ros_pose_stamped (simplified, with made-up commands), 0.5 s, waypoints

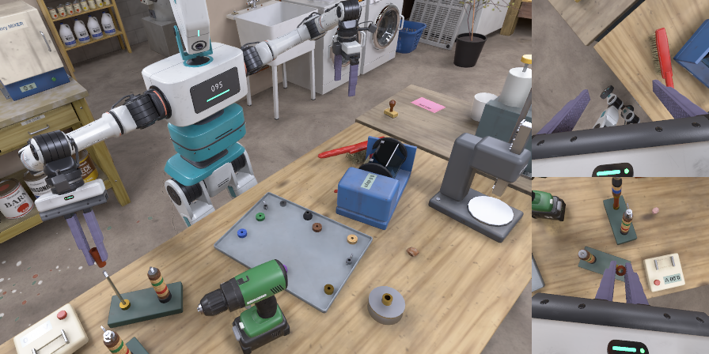R 411 -594 216, 38 -17 -91, -41 -91 0, 17. L 387 398 230, 0 0 -100, 83 -56 0, 128. Base. Camera 1075 -649 832, -58 51 -64, 71 70 -9
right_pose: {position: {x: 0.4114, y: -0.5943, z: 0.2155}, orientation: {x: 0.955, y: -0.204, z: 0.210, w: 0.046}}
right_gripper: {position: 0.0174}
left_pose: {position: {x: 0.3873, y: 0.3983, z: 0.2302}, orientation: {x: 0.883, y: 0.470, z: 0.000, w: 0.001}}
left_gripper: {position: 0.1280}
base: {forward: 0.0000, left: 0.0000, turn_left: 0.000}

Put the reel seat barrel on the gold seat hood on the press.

right_pose: {position: {x: 0.4241, y: -0.5997, z: 0.2046}, orientation: {x: 0.955, y: -0.204, z: 0.211, w: 0.047}}
right_gripper: {position: 0.0127}
left_pose: {position: {x: 0.3874, y: 0.3983, z: 0.2297}, orientation: {x: 0.886, y: 0.464, z: -0.002, w: -0.001}}
base: {forward: -0.0005, left: 0.0000, turn_left: 0.000}
